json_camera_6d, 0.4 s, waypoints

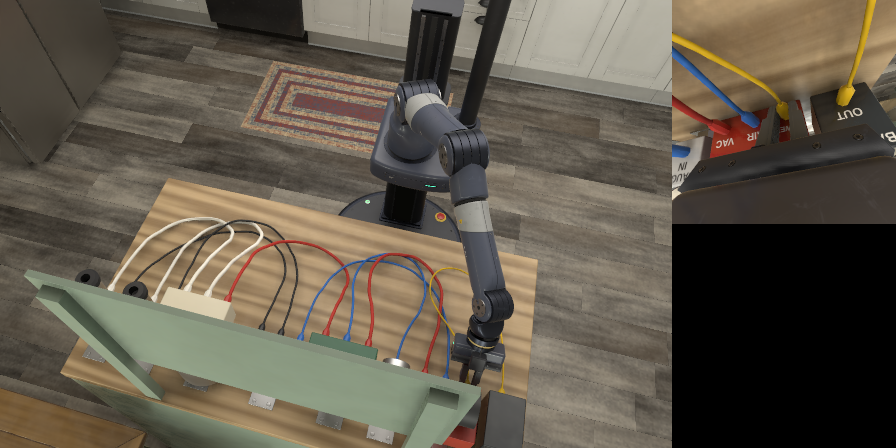R 305 373 1249, -14 89 43, 96 22 -15, 16. Base. Camera 1288, -1 -54 -84
{"arm": {"position": [0.305, 0.373, 1.249], "rotation": [0.224, -0.396, 0.890, 0.965, 0.218, -0.146], "gripper": 0.016}, "base": [0.000, 0.000, 0.000]}

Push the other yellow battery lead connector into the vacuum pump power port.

{"arm": {"position": [0.305, 0.374, 1.249], "rotation": [0.224, -0.396, 0.891, 0.965, 0.219, -0.145], "gripper": 0.052}, "base": [0.000, 0.000, 0.000]}
